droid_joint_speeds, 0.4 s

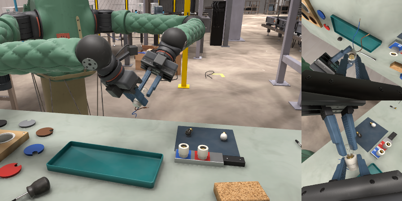R joints 84 34 -80 80 -67 69 -63, 925 -64 1012, -2 63 -77, 97 19 13, 29. L joints 89 34 -89 90 -73 41 4, 915 -36 1036, 24 -74 -62, 74 56 -37, 21. Torso joints 630. Camera 1509 -431 1292, -76 53 -38, 58 82 -1

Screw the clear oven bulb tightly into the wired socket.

[0.01, 0.00, 0.00, 0.00, 0.00, 0.01, 0.00, 1.00, -0.13, -0.01, 0.21, 0.01, -0.18, 0.12, -1.90, 0.89, -0.008]
